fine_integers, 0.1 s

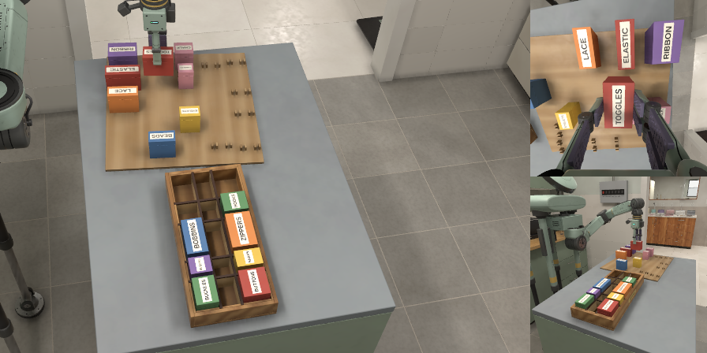R 594 205 1021, 1 0 -100, 16 99 0, 43. Base. Camera 462 -1129 2136, 21 61 -76, 97 -23 8
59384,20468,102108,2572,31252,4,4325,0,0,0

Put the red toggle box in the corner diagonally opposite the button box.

59561,14679,103238,6022,30824,-42,3502,-2,4,0
